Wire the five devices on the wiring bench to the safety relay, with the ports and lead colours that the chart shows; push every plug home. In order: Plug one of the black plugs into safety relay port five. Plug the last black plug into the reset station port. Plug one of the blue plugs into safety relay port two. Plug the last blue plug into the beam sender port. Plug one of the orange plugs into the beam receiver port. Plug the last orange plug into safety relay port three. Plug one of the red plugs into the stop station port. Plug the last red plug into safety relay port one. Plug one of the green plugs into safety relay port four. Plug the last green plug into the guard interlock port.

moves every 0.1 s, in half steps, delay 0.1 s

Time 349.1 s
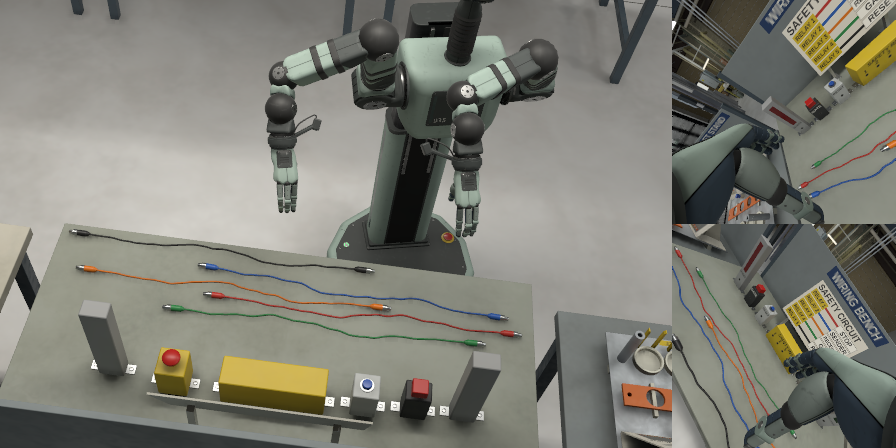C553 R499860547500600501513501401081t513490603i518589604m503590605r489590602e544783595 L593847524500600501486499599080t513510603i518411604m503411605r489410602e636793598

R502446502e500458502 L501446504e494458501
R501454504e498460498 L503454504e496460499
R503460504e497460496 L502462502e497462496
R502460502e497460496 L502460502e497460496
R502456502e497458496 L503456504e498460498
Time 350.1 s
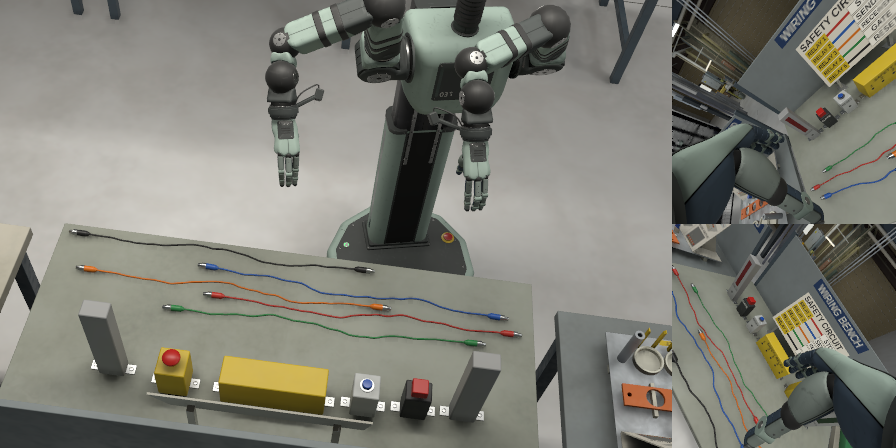C553 R499839547500600501513501401081t513490603i518589604m503590605r489590602e544762595 L593826524500600500486500599080t513510603i518411604m503411605r489410602e636771598

hold
hold
hold
hold
B501495497
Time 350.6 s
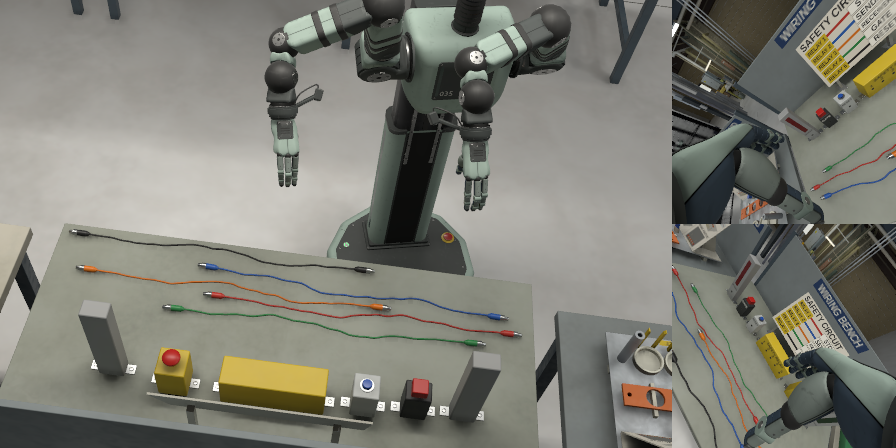C553 R499839547500600501513501401081t513490603i518589604m503590605r489590602e544762595 L593826524500600501486499599080t513510603i518411604m503411605r489410602e636772598

B504486490
R498500500 B508475482
B511464475
B513455469
B514450465
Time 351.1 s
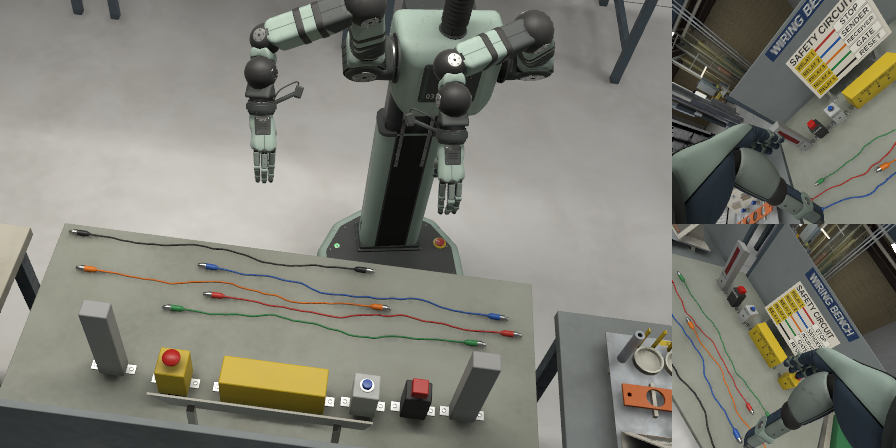C553 R478839549500600501506501400081t513490603i518589604m503590605r489590602e526762593 L570826519500600501493499600080t513510603i518411604m503411605r489410602e617772589

B515448463
B515448464
B514451466
B512456470
B510464475
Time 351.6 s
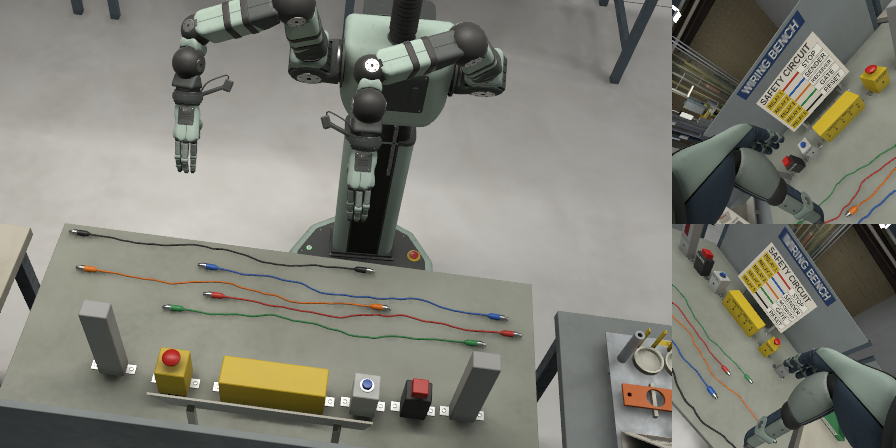C553 R438839555501600501493501400081t513490603i518589604m503590605r489590602e493762593 L525826513501600501506499600080t513510603i518411604m503411605r489410602e583772577

B507475482
L510498503 B504487490
hold
hold
hold
